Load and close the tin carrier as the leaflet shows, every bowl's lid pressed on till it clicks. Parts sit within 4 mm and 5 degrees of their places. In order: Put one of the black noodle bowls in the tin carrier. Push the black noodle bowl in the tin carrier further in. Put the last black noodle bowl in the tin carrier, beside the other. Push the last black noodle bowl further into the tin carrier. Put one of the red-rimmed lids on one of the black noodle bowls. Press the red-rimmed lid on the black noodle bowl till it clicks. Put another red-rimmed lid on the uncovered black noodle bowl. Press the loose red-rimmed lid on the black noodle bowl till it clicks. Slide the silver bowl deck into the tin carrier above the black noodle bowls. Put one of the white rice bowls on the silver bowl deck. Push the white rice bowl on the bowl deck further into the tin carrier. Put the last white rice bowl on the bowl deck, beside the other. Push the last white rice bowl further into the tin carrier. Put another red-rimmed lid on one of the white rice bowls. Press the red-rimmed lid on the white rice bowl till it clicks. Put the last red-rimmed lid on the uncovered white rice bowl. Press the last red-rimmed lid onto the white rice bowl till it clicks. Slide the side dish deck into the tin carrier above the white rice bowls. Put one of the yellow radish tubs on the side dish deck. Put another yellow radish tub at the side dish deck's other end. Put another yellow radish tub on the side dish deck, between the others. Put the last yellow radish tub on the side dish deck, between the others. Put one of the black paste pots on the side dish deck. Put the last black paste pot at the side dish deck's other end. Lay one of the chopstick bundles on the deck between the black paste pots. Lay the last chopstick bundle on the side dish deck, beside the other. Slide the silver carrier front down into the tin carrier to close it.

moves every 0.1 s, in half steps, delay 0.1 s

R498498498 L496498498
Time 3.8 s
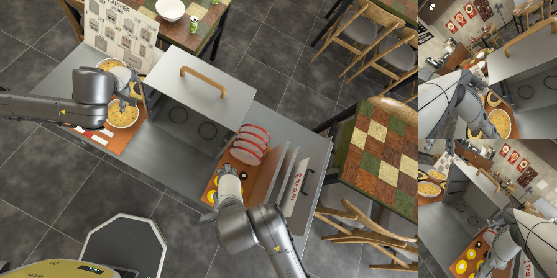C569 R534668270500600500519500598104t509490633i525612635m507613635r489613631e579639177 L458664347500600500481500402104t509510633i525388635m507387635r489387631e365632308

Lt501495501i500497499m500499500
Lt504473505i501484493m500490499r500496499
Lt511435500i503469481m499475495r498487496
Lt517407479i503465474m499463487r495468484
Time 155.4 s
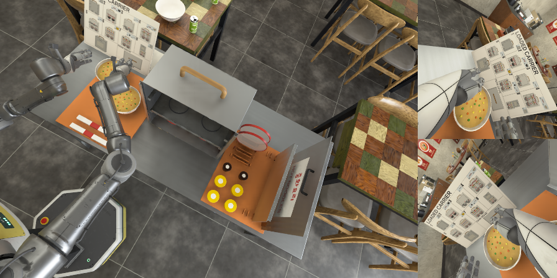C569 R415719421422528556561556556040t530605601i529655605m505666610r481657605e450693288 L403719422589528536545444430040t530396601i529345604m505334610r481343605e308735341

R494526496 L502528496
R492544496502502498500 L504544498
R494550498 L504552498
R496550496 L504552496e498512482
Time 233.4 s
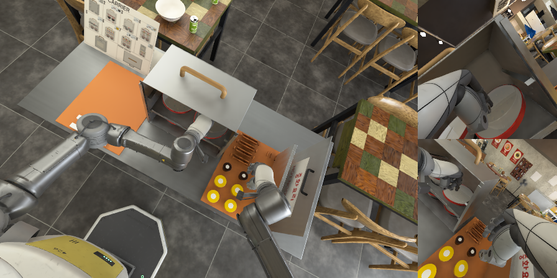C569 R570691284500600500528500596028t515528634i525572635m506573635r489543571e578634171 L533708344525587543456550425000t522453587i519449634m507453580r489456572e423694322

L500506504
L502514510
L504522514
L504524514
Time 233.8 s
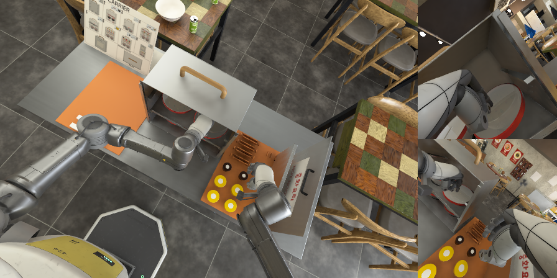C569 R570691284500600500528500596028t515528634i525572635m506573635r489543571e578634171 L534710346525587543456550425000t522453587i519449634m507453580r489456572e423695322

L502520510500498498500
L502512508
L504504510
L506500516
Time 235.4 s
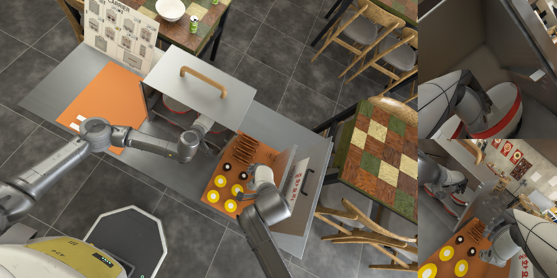C569 R570690283500600500528500596028t515528634i525572635m506573635r489543571e578634171 L539715354527586544457551426000t522453587i518445635m507453580r489456572e426695320

L500500506
L498484504i501504499
L498472502
L496468498
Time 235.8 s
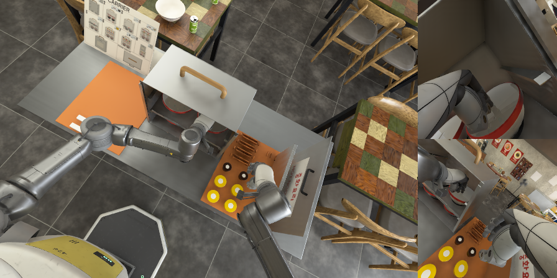C569 R571691284500600500528501596028t515528634i525572635m506573635r489543571e578634172 L539714355525587543457550425000t522453587i519450634m507453580r489456572e426695320

L494476496i499499500
Le502488504
Li500498501
Li500499500
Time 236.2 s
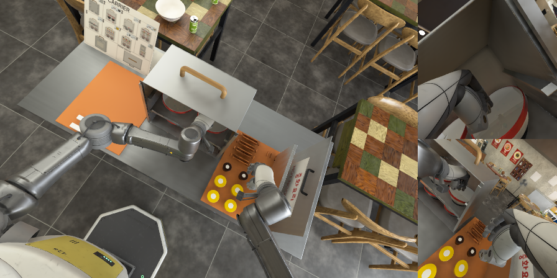C569 R570691284500600500528500596028t515528634i525572635m506573635r489543571e578634171 L539710355525586543457550425000t522453587i519449634m507453580r489456572e426692321

hold
hold
L512500498i500499501
L526502500500502500500
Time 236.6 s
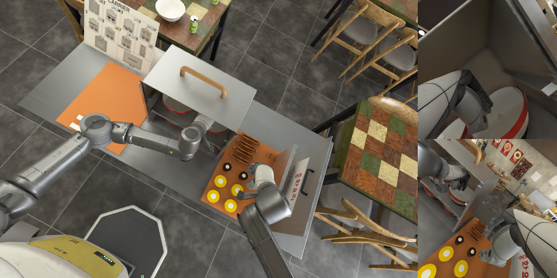C569 R570691284500600500528500596028t515528634i525572635m506573635r489543571e578634171 L539710355525587543457550425000t522453587i519449634m507453580r489456572e426692321

L534508499
L530514501
L520518500
L506520498
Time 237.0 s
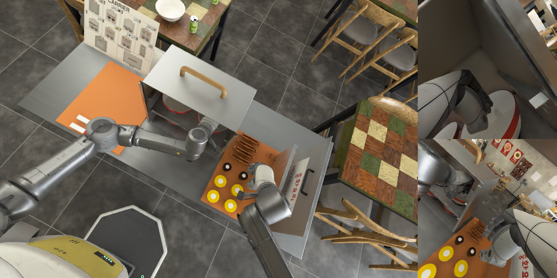C569 R570691284500600500528500596028t515528634i525572635m506573635r489543571e578634171 L546713355525587543456550425000t522453587i519448635m507453580r489456572e432691318

L496518498
L492512502
L490512506
L488512508i500503499
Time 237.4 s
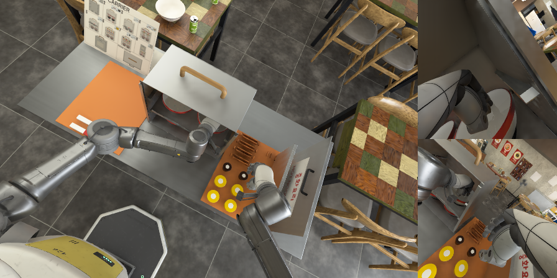C569 R570691283500600500528500596028t515528634i525572635m506573635r489543571e578634171 L547715355526586543456551426000t522453587i519446635m507453580r489456572e433693317

L484512510
L484510512i500504499
L486510510i500505498
L490508506
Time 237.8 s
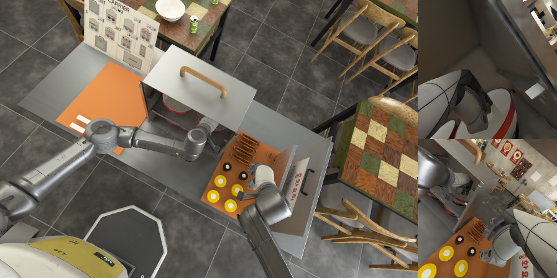C569 R570691283500600500528500596028t515528634i525572635m506573635r489543571e578634171 L545715356527586543456551426000t522453587i518447635m507453580r489456572e431694318

L490498506
L488488506i500501500
L478478512500498502500i500501500e492482512
L468472519i500501500
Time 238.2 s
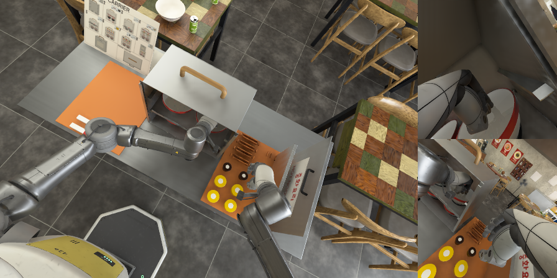C569 R570691284500600500528500596028t515528634i525572635m506573635r489543571e578634171 L544714357526587543456550425000t522453587i519451634m507453580r489456572e431693318

L453478529500496500500i500498501
L439490537500494500500
L431496543500492500500
L431500547500492500500e448500523
